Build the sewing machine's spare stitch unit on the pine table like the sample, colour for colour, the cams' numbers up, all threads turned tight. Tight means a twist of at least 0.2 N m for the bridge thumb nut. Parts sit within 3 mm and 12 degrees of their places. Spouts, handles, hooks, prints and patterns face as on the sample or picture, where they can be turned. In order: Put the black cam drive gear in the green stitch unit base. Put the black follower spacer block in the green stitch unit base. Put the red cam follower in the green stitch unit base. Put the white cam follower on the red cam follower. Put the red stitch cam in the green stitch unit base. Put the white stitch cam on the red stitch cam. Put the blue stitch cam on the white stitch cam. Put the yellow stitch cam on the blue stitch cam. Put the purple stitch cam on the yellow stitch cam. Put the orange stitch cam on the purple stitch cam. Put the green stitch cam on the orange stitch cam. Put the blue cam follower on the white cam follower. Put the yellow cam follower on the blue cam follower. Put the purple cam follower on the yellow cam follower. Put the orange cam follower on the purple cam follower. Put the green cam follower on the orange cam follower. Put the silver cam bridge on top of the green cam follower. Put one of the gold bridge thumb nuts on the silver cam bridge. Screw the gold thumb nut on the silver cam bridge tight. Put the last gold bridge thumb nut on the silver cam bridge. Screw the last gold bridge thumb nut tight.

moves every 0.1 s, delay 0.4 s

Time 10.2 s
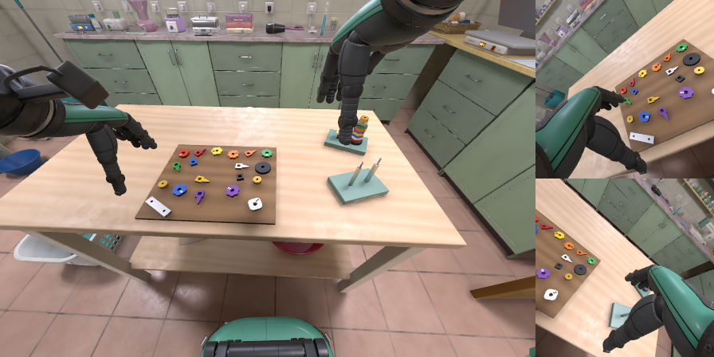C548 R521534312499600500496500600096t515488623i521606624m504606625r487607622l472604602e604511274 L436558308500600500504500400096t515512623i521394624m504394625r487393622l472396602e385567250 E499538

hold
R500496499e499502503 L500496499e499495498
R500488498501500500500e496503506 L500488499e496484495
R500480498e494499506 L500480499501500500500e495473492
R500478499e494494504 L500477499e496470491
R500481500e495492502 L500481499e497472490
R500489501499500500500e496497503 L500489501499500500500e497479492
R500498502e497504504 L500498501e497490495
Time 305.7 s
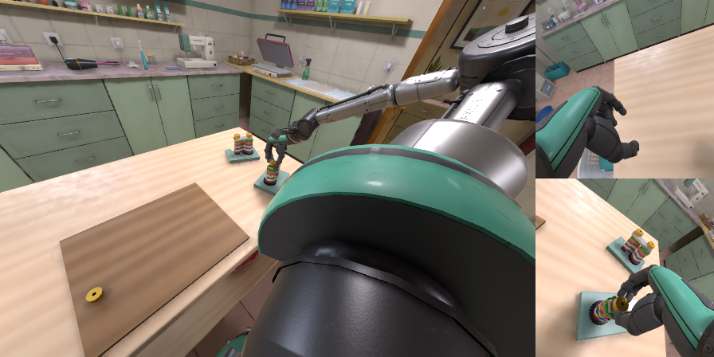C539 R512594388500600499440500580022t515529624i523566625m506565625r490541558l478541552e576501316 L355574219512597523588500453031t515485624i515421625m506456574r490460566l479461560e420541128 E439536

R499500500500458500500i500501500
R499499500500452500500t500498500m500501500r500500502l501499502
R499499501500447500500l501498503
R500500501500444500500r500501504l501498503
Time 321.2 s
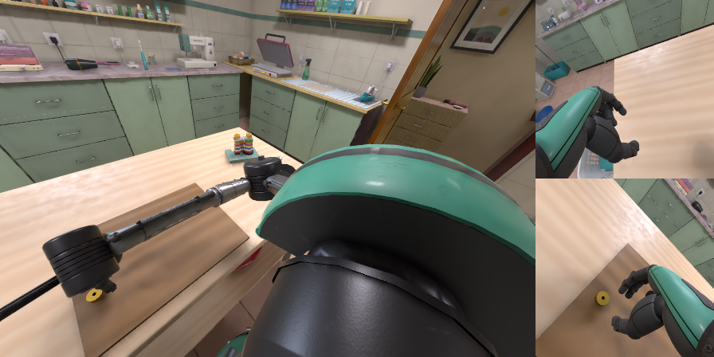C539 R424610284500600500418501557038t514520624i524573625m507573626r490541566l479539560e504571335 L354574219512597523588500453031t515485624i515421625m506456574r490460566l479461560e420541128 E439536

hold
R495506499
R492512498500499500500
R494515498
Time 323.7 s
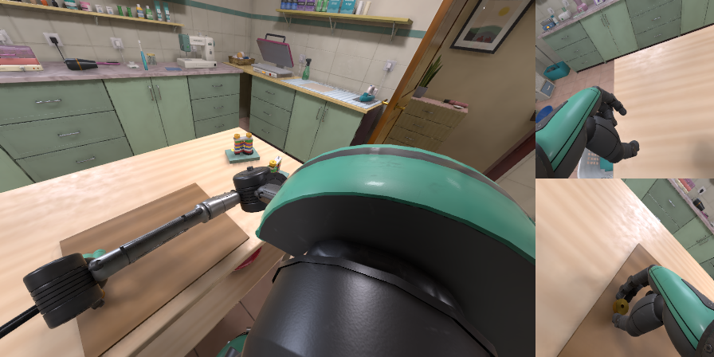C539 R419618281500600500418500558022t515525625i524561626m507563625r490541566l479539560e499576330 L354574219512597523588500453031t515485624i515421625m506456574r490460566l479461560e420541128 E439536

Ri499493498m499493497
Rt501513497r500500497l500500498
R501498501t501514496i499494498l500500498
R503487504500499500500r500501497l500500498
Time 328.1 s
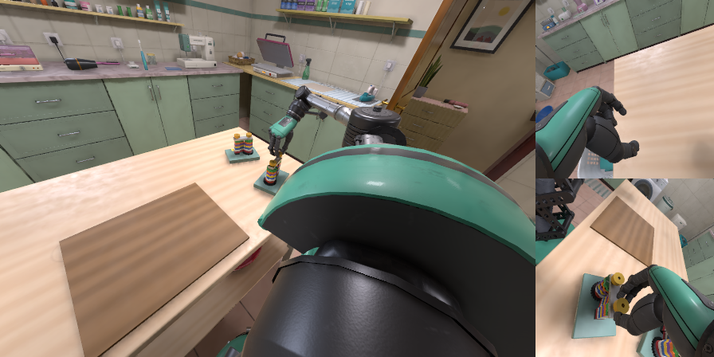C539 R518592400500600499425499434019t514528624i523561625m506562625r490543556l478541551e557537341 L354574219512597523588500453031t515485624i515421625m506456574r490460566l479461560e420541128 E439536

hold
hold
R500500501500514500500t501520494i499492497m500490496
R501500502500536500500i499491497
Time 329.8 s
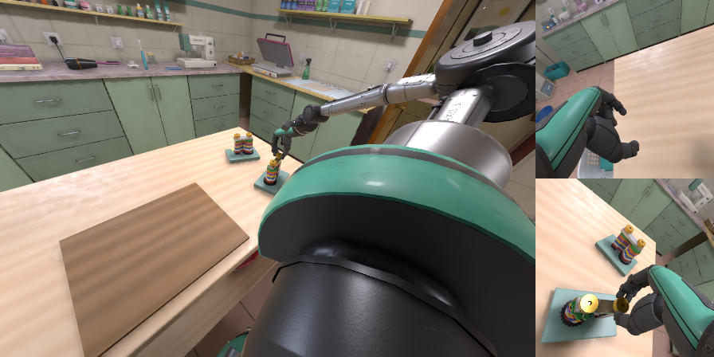C539 R518593401500600499440501580018t514529624i524562625m507562625r490543556l478541551e571501321 L355574219512597523588500453031t515485624i515421625m506456574r490460566l479461560e420541128 E439536

R502500499500494500500t499499500i500501500m500501500
R502500500500485500500t500498500i500502500m500501500
R502501500500480500500t500498500i500502500m500502500e560541495
R501501500499475500500t500495500i500505500m500506500r500500501l500500501e548545496
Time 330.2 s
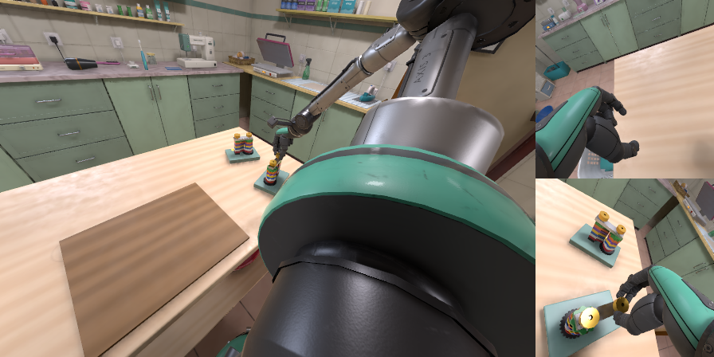C539 R518594400500600499468501595019t515528624i524562625m507563625r490543556l478541551e550486322 L355574219512597523588500453031t515485624i515421625m506456574r490460566l479461560e420541128 E439536

R499500500500470499500t500497500i499505500m500506499r500498504l500499503
R498500500500464500500t500499500m500503500r500499504
R498499501500459500500i499501500r500498506l501498505
R499499501500452501500i500499500r500499505l500500503
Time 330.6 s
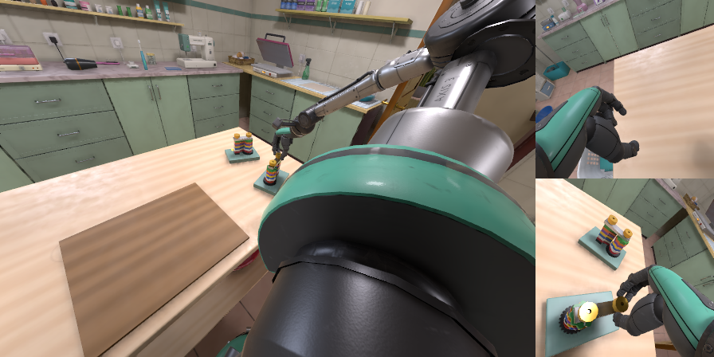C539 R518594400500600499452500588024t515526624i525566626m507565626r490543556l478541551e567497321 L354574219512597523588500453031t515485624i515421625m506456574r490460566l479461560e420541128 E439536

R500499501501447500500r500500504l500500503
R499499501501445500500r500500502l500500502
R499499500500444500500r500500502
R500498501500443500500l501500501
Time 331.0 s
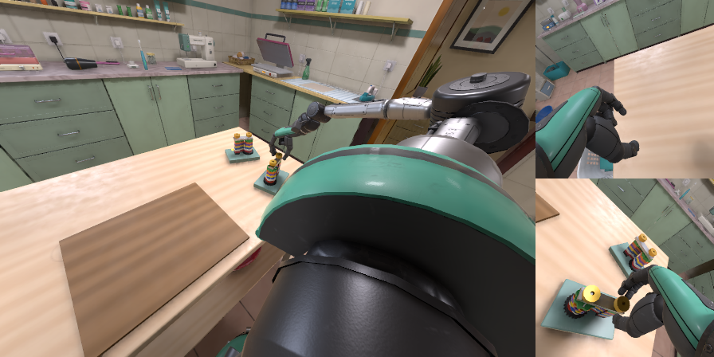C539 R518593400500600499415501553032t515524624i524571626m507570626r490541560l478540554e580518322 L355574219512597523588500453031t515485624i515421625m506456574r490460566l479461560e420541128 E439536

R501499501500445499500t500502500i500498500m499497500r500500502l501499502
R501500500499461499500t500505500i500494500m499494500r500500501
R501501499499482499500
R502500499500496499500t500502499i500498499m500498499
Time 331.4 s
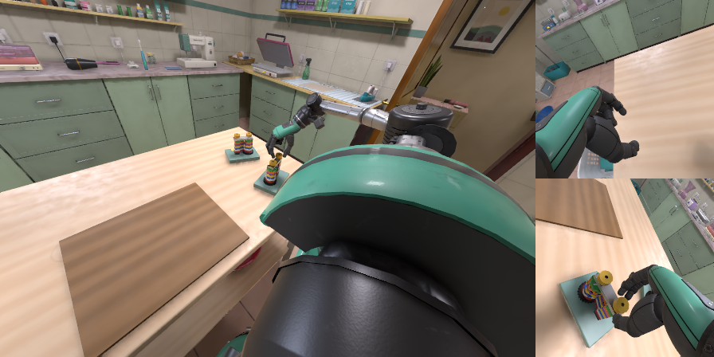C539 R517593401499600500403499476031t515524624i524569626m507570626r490540565l478540558e570532334 L354574219512597523588500453031t515485624i515421625m506456574r490460566l479461560e420541128 E439536

R502500499500503499500t501508498i499496499m500497498r500500499l500500499
R501501500500520499500t502510497i499495498m500496498r500500497l501500497
R501501500500540499500t502509498i499496499
R501500499501552500500t502510498i499495499m500496499r500500497l501501497
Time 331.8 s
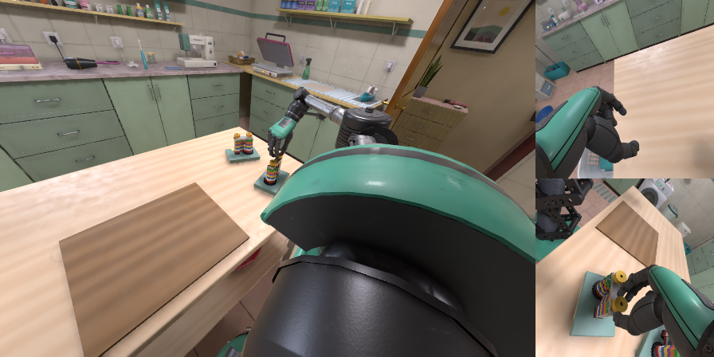C539 R518593401499600499431498428023t515527625i524565626m506565626r490540566l479539560e554538343 L355574218512597523588500453031t515485624i515421625m506456574r490460566l479461560e420540128 E439536

R501500499501557500500t502512497i499493498m500495498r500500497l501500497
R501500499500558500500t502514496m500494498
R500500499500557501500t502516496i499492498r500500497l500500498
R500500499501552501500t503517495i498491498m500493497r500500497l500500498
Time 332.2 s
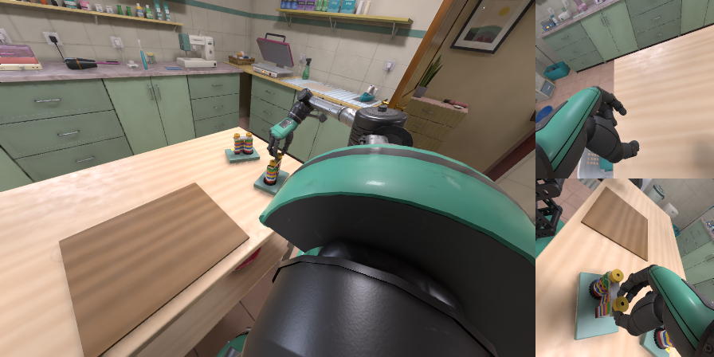C539 R518593401500600499413500450020t515529624i524565625m506563624r490540564l479539557e562535339 L355574218512597523588500453031t515485624i515421625m506456574r490460566l479461560e420541128 E439536

R500500499501547500500
R500500499500541500500t503515495i498492497r500501497l500501498
R500500499500535500500t503513497i499492498m500494498e474451498
R500500499501529500500t502512497i499493498e467456502
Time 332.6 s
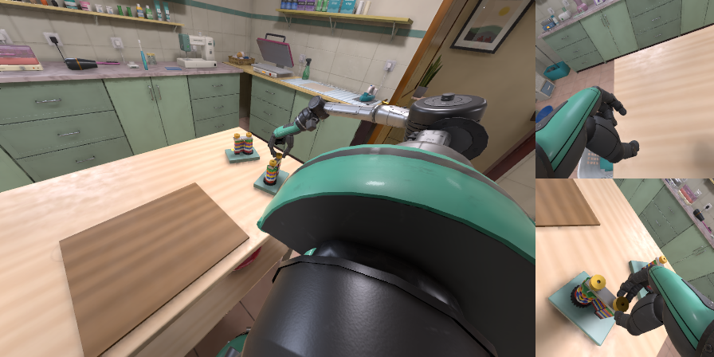C539 R518593401501600499405501531019t514530624i524564625m506563624r490540561l479539554e578523325 L354574219512597523588500453031t515485624i515421625m506456574r490460566l479461560e420541128 E439536

R500500499501525500500r499501499l500501499e463461503
R500500499500522500500t501510497i499494498m500495498e459467504
R499501500500515500500t501504499i499497499m500498499r500501500e469479503
R499501500500507501500t500499500i499500500m500500499r501499500l500499501
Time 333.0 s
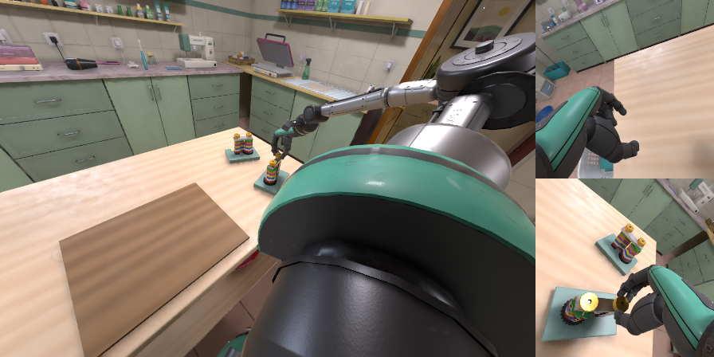C539 R518594400500600498440502580019t515530624i524565625m506563624r490541557l479540552e574504321 L354574219512597523588500453031t515485624i515421625m506456574r490460566l479461560e420541128 E439536

R501500500500496501500i500501500m500501500
R501500500500485500500t501499500i500502500m500502500
R500500500500478500500t501498500i500502500m500502500
R500500500499473500500t500497500i500503500m500503500
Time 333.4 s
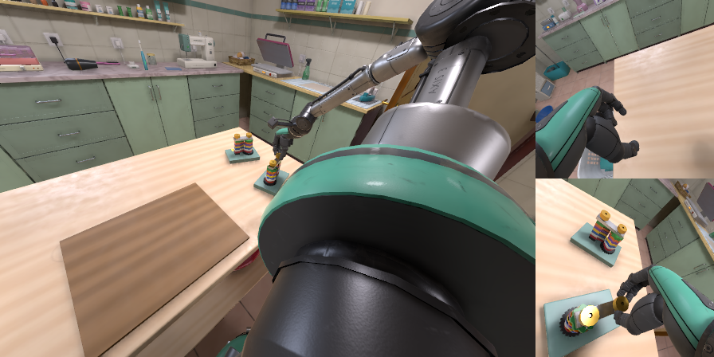C539 R518594400501600499467501594020t514529624i524565625m506564625r490542557l478541551e559491322 L354574219512597523588500453031t515485624i515421625m506456574r490460566l479461560e420541128 E439536

R499500500499469500500t500497500
R499500500500464500500m500502500r500500501
R499499501501458500500r499500503l501500502
R499499501500452501500r500499503l501500503
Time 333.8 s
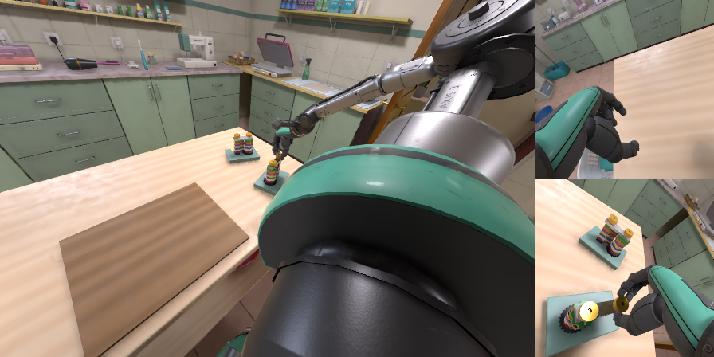C539 R518594400500600499451501587024t515527624i524567625m506566625r491540557l478540552e570500320 L354574219512597523588500453031t515485624i515421625m506456574r490460566l479461560e420541128 E439536

R499499501500447501500m500501501r500500506
R499499501501444500500r500500505l500499505
R500499501501444500500r499500503
R500499501500444499500r499500502l500500504
